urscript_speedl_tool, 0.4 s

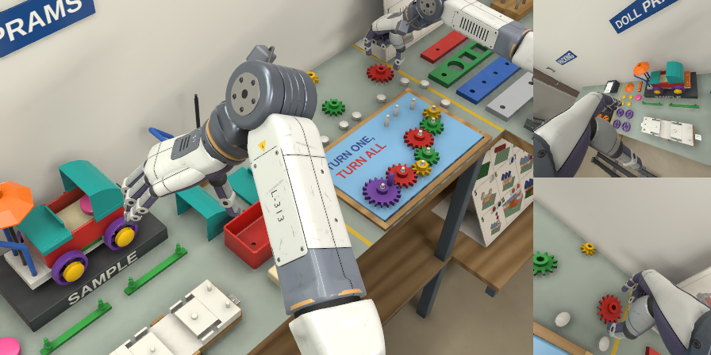R 290 1018 1338, 1 100 0, -74 1 68, 44, tips 15 6 124, 15 87 125, 7 44 74, -10 41 66, -21 40 59. L -92 655 561, 0 100 0, 100 0 -9, 96, tips 15 12 123, 21 -106 124, 4 -106 125, -13 -107 122, -28 -104 102. Base. Camera 1074, 1 73 68, 100 -1 0

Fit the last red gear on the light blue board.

speedl(in_tool([-0.001, 0.002, 0.020, 0.01, 0.01, 0.05]), a=5) # right
rq_move(139) # right
set_thumb([0.000, 0.000, 0.000]) # right
set_index([0.000, 0.000, 0.000]) # right
set_middle([0.000, 0.000, 0.000]) # right
set_ring([0.000, 0.000, 0.000]) # right
set_little([0.000, 0.000, 0.000]) # right
speedl(in_tool([0.000, 0.000, 0.000, 0.00, 0.00, 0.00]), a=5) # left
rq_move(0) # left
set_thumb([0.000, 0.000, 0.000]) # left
set_index([0.000, 0.000, 0.000]) # left
set_middle([0.000, 0.000, 0.000]) # left
set_ring([0.000, 0.000, 0.000]) # left
set_little([0.000, 0.000, 0.000]) # left
set_base([0.000, 0.000, 0.000])
